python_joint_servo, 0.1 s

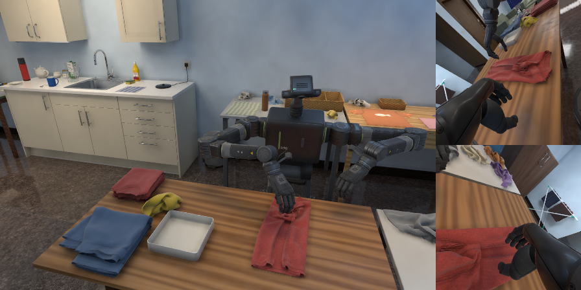R joints 98 31 -80 105 72 -67 31, 512 -6 117, 0 -1 -100, 70 71 0, 44, tips 15 17 124, 21 77 125, 4 77 125, -13 77 122, -28 79 109. L joints 85 94 -71 141 96 -49 -2, 346 240 111, 7 -9 -99, -66 75 -11, 36, tips 15 -21 124, 21 -72 125, 4 -73 125, -13 -73 122, -28 -75 109. Torso joints 181. Base. Camera 1511 19 843, -87 -26 -42, -28 96 -2
right.servo_j([1.703, 0.538, -1.401, 1.837, 1.258, -1.164, 0.546])
right.gripper.move(0.044)
right.move_thumb(0.015, 0.017, 0.124)
right.move_index(0.021, 0.077, 0.125)
right.move_middle(0.004, 0.077, 0.125)
right.move_ring(-0.013, 0.077, 0.122)
right.move_little(-0.028, 0.079, 0.109)
left.servo_j([1.491, 1.641, -1.236, 2.459, 1.682, -0.858, -0.035])
left.gripper.move(0.036)
left.move_thumb(0.015, -0.021, 0.124)
left.move_index(0.021, -0.072, 0.125)
left.move_middle(0.004, -0.073, 0.125)
left.move_ring(-0.013, -0.073, 0.122)
left.move_little(-0.028, -0.075, 0.109)
torso.move(0.181)
base.move(0.000, 0.000, 0.000)

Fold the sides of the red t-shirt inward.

right.move_thumb(0.015, 0.018, 0.124)
right.move_ring(-0.013, 0.078, 0.122)
right.move_little(-0.028, 0.080, 0.109)
left.servo_j([1.467, 1.466, -1.236, 2.408, 1.675, -0.856, -0.090])
left.move_index(0.021, -0.072, 0.126)
